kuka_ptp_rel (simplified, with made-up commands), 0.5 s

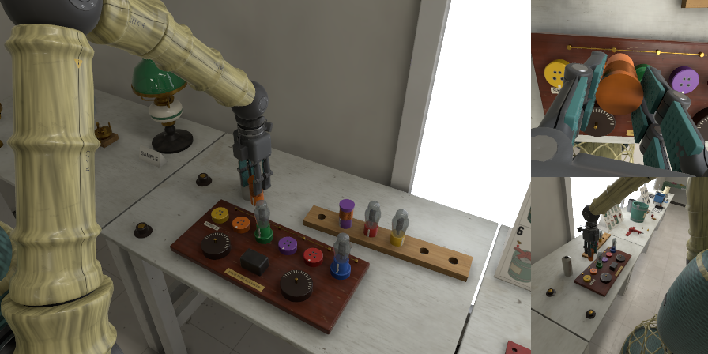R joints 154 -12 -2 110 17 -45 10, 684 -153 170, 0 0 -100, -31 -95 0, 36. Torso joints 485. Camera -33 -620 852, 67 41 -62, 48 -87 -5

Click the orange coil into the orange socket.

PTP_REL {A1 -0.34, A2 0.28, A3 3.21, A4 2.26, A5 -1.67, A6 3.38, A7 4.87}
GRIP(23.3)
